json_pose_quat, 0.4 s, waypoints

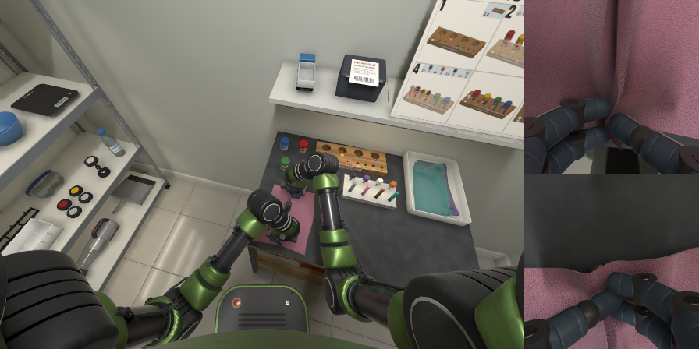R 507 -122 18, -1 -2 -100, -31 -95 2, 0, tips 0 -1 140, 12 5 144, -12 5 144. L 324 -64 32, 2 5 -100, -30 -95 -5, 0, tips 0 6 141, 12 -9 144, -12 -7 144. Base. Head 0 57. Camera 102 -1 787, 54 0 -84, 0 -100 0
{"right": {"position": [0.507, -0.122, 0.018], "rotation": [0.009, 0.988, -0.156, -0.001], "gripper": 0.000, "thumb": [0.000, -0.001, 0.140], "index": [0.012, 0.005, 0.144], "middle": [-0.012, 0.005, 0.144]}, "left": {"position": [0.324, -0.064, 0.032], "rotation": [0.025, -0.988, 0.153, -0.005], "gripper": 0.000, "thumb": [0.000, 0.006, 0.141], "index": [0.012, -0.009, 0.144], "middle": [-0.012, -0.007, 0.144]}, "base": [0.000, 0.000, 0.000], "head": [-0.001, 1.000]}

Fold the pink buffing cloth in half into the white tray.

{"right": {"position": [0.507, -0.122, 0.015], "rotation": [0.007, 0.988, -0.153, -0.002], "gripper": 0.098, "thumb": [0.000, -0.063, 0.144], "index": [0.012, 0.058, 0.145], "middle": [-0.012, 0.059, 0.146]}, "left": {"position": [0.324, -0.064, 0.031], "thumb": [0.000, -0.009, 0.133], "index": [0.012, 0.005, 0.138], "middle": [-0.012, 0.006, 0.138]}}
